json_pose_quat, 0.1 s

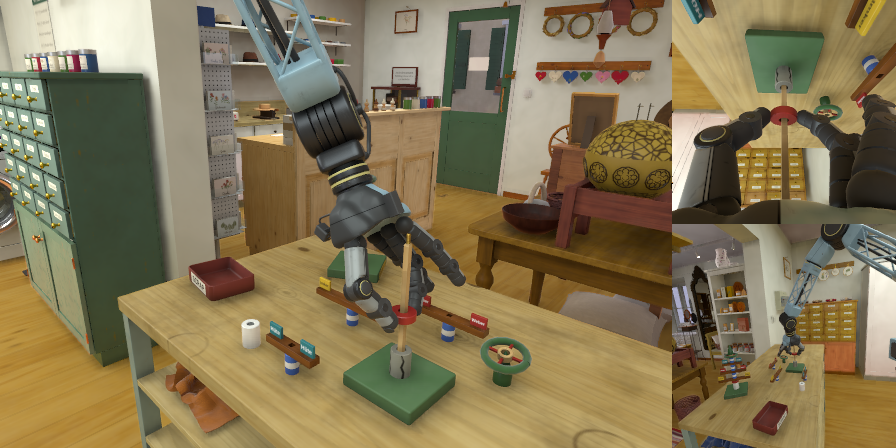R 467 -580 127, -16 -46 -87, 92 -39 4, 33, tips 0 -30 176, 30 107 170, 0 27 178, -30 107 170. Camera -91 -700 431, 89 34 -31, 37 -93 1
{"arm": {"position": [0.467, -0.580, 0.127], "rotation": [0.154, 0.809, 0.531, -0.201], "gripper": 0.033, "thumb": [0.000, -0.030, 0.176], "index": [0.030, 0.107, 0.170], "middle": [0.000, 0.027, 0.178], "ring": [-0.030, 0.107, 0.170]}}

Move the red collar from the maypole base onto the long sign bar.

{"arm": {"position": [0.467, -0.580, 0.185], "rotation": [0.153, 0.809, 0.530, -0.201], "gripper": 0.018, "thumb": [0.000, -0.022, 0.174], "index": [0.030, 0.099, 0.175], "middle": [0.000, 0.015, 0.175], "ring": [-0.030, 0.099, 0.175]}}
